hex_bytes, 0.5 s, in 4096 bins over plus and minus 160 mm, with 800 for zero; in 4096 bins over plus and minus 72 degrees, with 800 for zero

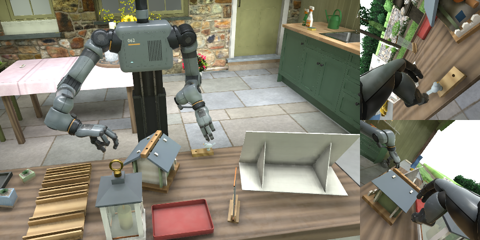R -305 605 925, 40 92 0, 91 -40 -7, 40, tips 17 19 124, 26 75 125, 6 75 124, -13 40 67. L 115 709 1164, 37 93 5, -12 0 99, 42, tips 17 -17 123, 26 -76 125, 6 -76 125, -13 -40 66. Base. Camera 1640, -2 47 88, 100 3 0

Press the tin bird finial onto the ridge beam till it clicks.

80080080080080080094D8008008008008008008008008008008008008F1814A328008008008FB800800800800800800800800800800800800800800800
